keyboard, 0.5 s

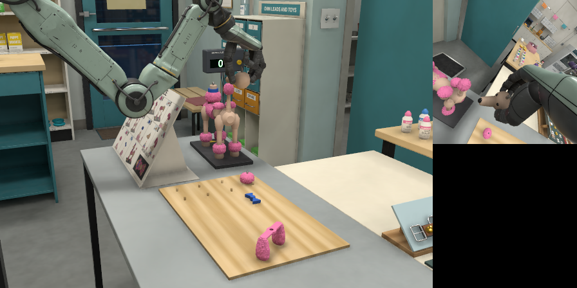R 81 234 1349, 0 100 0, 92 0 39, 42, tips 20 23 148, 31 85 150, 8 84 149, -14 51 67. Camera 1327, 0 32 95, 100 0 0

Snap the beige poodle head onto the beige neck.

> a49 r11 w129 e19 x15
